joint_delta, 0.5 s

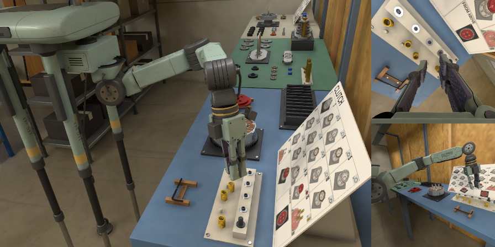R joints -15 109 84 86 77 85 -118, 738 -318 127, 15 -16 -97, 69 -69 22, 24. Torso joints 618. Base. Camera 834 -919 605, -29 82 -49, 95 29 -8

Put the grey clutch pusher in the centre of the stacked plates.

R762458592132495613622500 T501 B500500500
